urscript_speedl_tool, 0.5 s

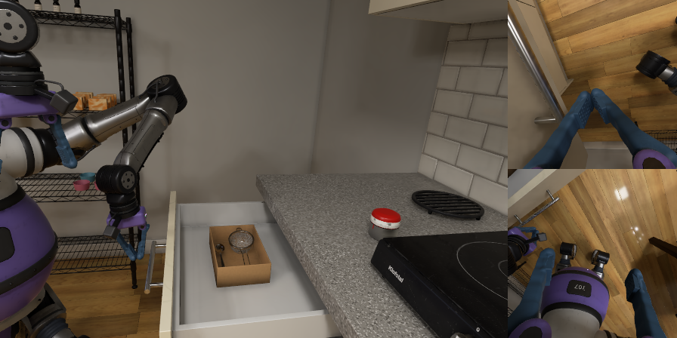R -343 185 503, 0 100 0, -55 0 -84, 100. L -274 492 742, 16 99 3, -97 17 -20, 0. Camera 1272, 2 31 95, 100 -6 0

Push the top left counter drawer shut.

speedl(in_tool([0.000, 0.000, 0.000, 0.00, 0.00, 0.00]), a=5) # right
rq_move(0) # right
speedl(in_tool([0.000, -0.021, 0.005, 0.02, 0.00, 0.00]), a=5) # left
rq_move(255) # left
